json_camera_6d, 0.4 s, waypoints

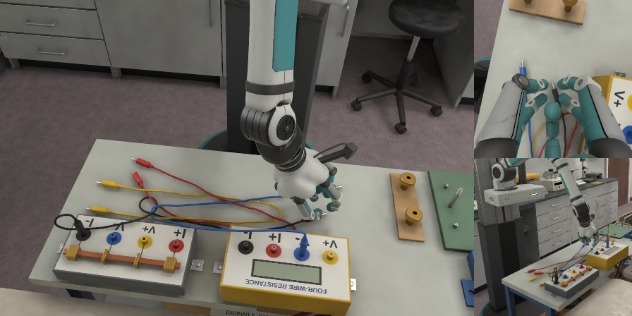R 161 89 847, 44 58 68, -68 71 -16, 28, tips 0 -26 146, 25 -8 147, 11 15 147, 12 -17 93, -18 -6 147. Base. Camera 739, 1 -66 -75
{"arm": {"position": [0.161, 0.089, 0.847], "rotation": [0.581, 0.396, -0.711, -0.683, 0.713, -0.161], "gripper": 0.028, "thumb": [0.000, -0.026, 0.146], "index": [0.025, -0.008, 0.147], "middle": [0.011, 0.015, 0.147], "ring": [0.012, -0.017, 0.093], "little": [-0.018, -0.006, 0.147]}, "base": [0.000, 0.000, 0.000]}

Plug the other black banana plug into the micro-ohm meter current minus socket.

{"arm": {"position": [0.154, 0.099, 0.848], "rotation": [0.761, 0.294, -0.579, -0.527, 0.800, -0.286], "gripper": 0.028, "thumb": [0.000, -0.026, 0.146], "index": [0.025, -0.009, 0.147], "middle": [0.011, 0.014, 0.147], "ring": [0.012, -0.017, 0.093], "little": [-0.018, -0.006, 0.147]}, "base": [0.000, 0.000, 0.000]}
